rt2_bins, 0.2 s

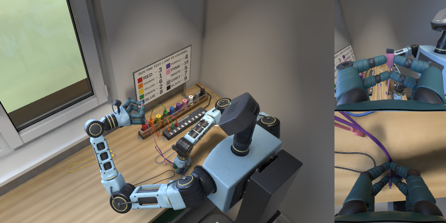R 334 41 18, 9 -1 -100, -10 -100 0, 0, tips 18 -6 132, 19 5 133, -19 9 132, -19 -9 132. L 411 180 509, -16 -99 0, -99 16 0, 10, tips 19 13 108, 19 -14 109, -19 -7 109, -19 6 109. Base. Camera -286 624 1294, 56 -44 -70, -64 -77 -2

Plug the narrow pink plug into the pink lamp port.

0 128 128 128 128 128 128 255 128 128 128 128 128 128 128 128 128 128 128 128 126 134 145 128 128 128 255 128 128 128 128 128 128 128 128 128 128 128 128 128 128 128
